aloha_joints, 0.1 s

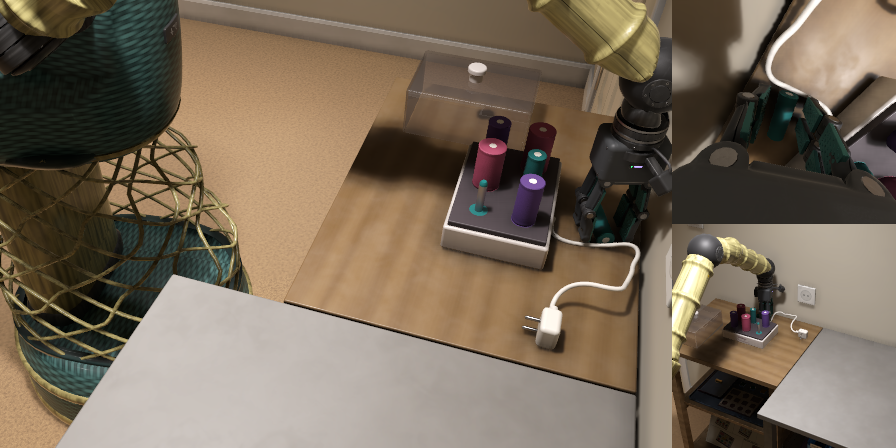R joints 127 0 -3 73 4 -55 -106, 916 -250 29, 0 1 -100, -98 -20 0, 45. Torso joints 476. Camera 685 -1052 700, -13 72 -68, 98 20 2
[2.223, 0.001, -0.060, 1.275, 0.064, -0.954, -1.847, 0.41, 0.476]

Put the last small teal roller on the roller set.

[2.215, 0.002, -0.059, 1.276, 0.063, -0.942, -1.847, 0.41, 0.476]
